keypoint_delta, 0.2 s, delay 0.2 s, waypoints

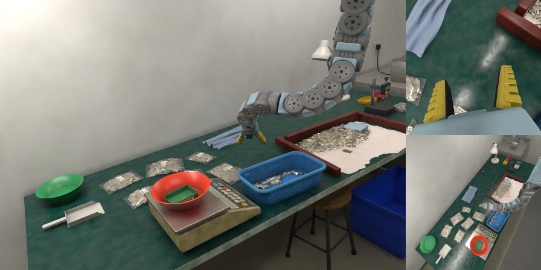R 160 655 1442, 10 87 49, 98 1 -21, 92. Base. Camera 1503, -5 37 93, 99 13 0

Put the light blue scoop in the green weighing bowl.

R587500544519501508512499482 B500500500
